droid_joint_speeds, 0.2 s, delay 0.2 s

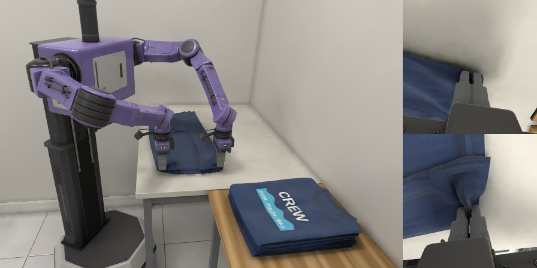R joints 90 28 65 115 -79 -79 79, 372 -54 29, 0 0 -100, 54 -84 0, 7. L joints 101 4 41 66 -37 -63 94, 575 62 28, 0 0 -100, 54 -84 0, 4. Torso joints 770. Base. Camera 810 -912 638, -28 85 -44, 94 34 6

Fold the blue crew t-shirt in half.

[0.19, -0.22, 0.09, 0.07, 0.25, -0.09, 0.24, 0.93, 0.37, 0.27, -0.08, 0.52, -0.03, 0.06, 0.04, 1.00, 0.000, 0.000, 0.000, 0.00]
